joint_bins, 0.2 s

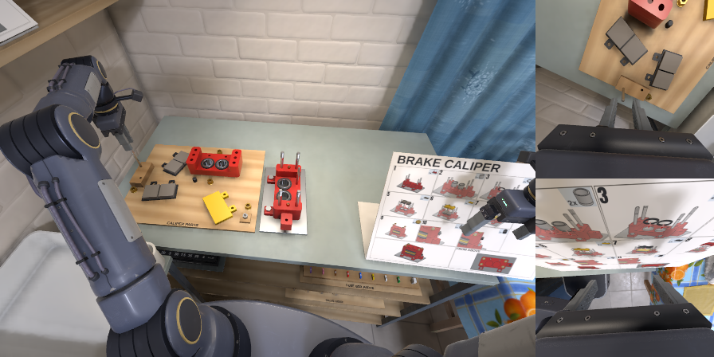R joints -33 13 -65 95 -5 69 -37, 382 -419 992, 0 0 -100, 12 -99 0, 100. L joints 27 38 -9 47 -11 84 -96, 504 556 964, 0 -1 -100, -88 -47 0, 26. Torso joints 453. Base. Head 12 50. Camera 48 17 1462, 62 13 -77, 20 -98 0

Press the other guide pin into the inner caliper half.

128 128 128 128 128 128 128 232 130 130 128 125 129 128 126 61 128 128 128 128 128 128
